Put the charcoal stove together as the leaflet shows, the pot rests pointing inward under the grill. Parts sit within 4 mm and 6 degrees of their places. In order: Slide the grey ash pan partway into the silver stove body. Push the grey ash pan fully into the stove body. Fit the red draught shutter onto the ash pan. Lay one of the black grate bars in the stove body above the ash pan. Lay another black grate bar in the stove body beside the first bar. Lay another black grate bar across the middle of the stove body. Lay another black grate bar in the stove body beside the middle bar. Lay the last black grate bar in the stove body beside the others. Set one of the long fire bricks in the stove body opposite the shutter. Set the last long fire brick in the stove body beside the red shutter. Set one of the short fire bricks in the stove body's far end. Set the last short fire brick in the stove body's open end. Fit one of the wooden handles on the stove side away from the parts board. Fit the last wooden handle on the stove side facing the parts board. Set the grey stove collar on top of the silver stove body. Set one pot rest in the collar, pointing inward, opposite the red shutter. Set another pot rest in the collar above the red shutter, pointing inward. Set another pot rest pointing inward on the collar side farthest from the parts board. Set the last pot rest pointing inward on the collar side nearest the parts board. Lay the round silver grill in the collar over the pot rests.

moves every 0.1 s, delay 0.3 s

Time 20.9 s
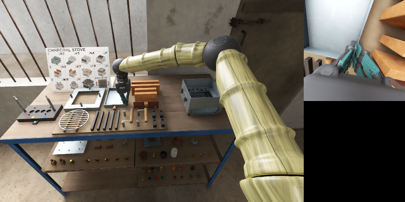C540 R457648429501600500600499507003e554550372 E491539

hold
R500492499
R500483499
R500472499e505486496
R502465499e509484495
R508459497e514479493
R516458492e522476491
R531460484e537474488
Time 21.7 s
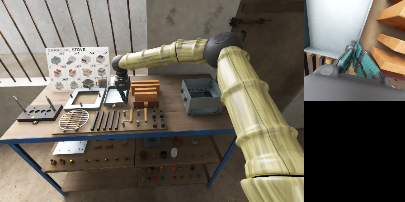C540 R457640429501600500600499507003e556544371 E491539

R546466477500501500500e552474484
R556477472e561479481
R560487470500501500500e564485478
R562493470e564490476
R563493470e564492473
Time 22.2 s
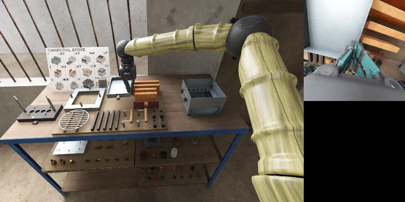C540 R473621421501600500600499506003e577532364 E491539

R563493469499501500500e563495470
R562493469e562498467
R562494469500501500500e561502464
R562493470e560505461
R562494469e559509458
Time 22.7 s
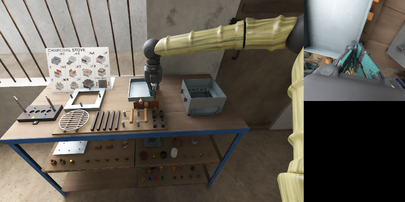C540 R502617407501600501600499505003e604528352 E491539

R562493469499501499500e558513455
R562493469e557518452
R562493470500501500500e554523449
R563493470500501500500e552528446
R563494469e549534444
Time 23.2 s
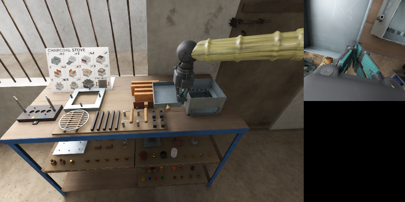C540 R538613389501600500600499504003e642534325 E491539

R562494469500501499500e545540443
R560495470e540546444
R554498473e532549450
R545504478499501499500
R531520485
